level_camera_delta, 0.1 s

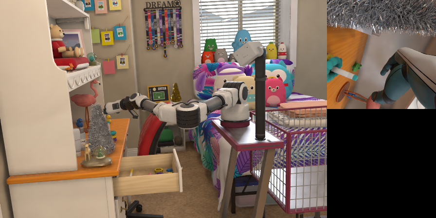R -337 333 1749, -38 31 87, -92 0 -40, 28, tips 15 17 124, 15 76 126, 6 43 74, -10 41 66. Camera 672, -1 19 98, 100 6 0

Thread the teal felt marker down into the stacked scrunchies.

done
